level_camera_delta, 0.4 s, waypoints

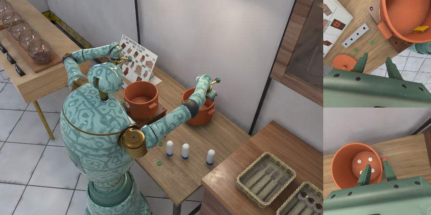R 292 1199 1234, 32 91 27, 65 0 -76, 36. L -293 1142 1398, 0 100 0, -23 0 -97, 52. Base. Camera 1429, -1 72 70, 100 1 0

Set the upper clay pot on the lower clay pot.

R499499500500500500500 L499500499 B501503489
